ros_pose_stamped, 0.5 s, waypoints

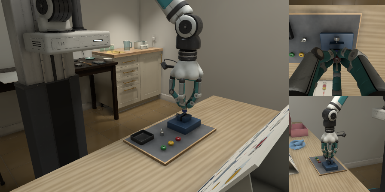R 645 109 102, 0 0 -100, 87 50 0, 16, tips 0 -15 147, 14 -4 148, 9 13 147, -10 14 148, -15 -5 148. Camera 976 -510 368, -60 73 -33, 77 64 -2
pose: {position: {x: 0.6450, y: 0.1089, z: 0.1024}, orientation: {x: -0.502, y: -0.865, z: 0.001, w: 0.001}}
gripper: {position: 0.0158}
thumb: {thumb_x: 0.0000, thumb_y: -0.0151, thumb_z: 0.1472}
index: {index_x: 0.0141, index_y: -0.0044, index_z: 0.1482}
middle: {middle_x: 0.0092, middle_y: 0.0130, middle_z: 0.1473}
ring: {ring_x: -0.0098, ring_y: 0.0135, ring_z: 0.1479}
little: {little_x: -0.0148, little_y: -0.0047, little_z: 0.1480}

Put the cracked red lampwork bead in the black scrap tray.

pose: {position: {x: 0.6453, y: 0.1086, z: 0.1305}, orientation: {x: -0.502, y: -0.865, z: 0.001, w: 0.001}}
gripper: {position: 0.0005}
thumb: {thumb_x: 0.0000, thumb_y: -0.0085, thumb_z: 0.1449}
index: {index_x: 0.0052, index_y: -0.0014, index_z: 0.1441}
middle: {middle_x: 0.0070, middle_y: 0.0091, middle_z: 0.1445}
ring: {ring_x: -0.0048, ring_y: 0.0065, ring_z: 0.1441}
little: {little_x: -0.0078, little_y: -0.0028, little_z: 0.1440}
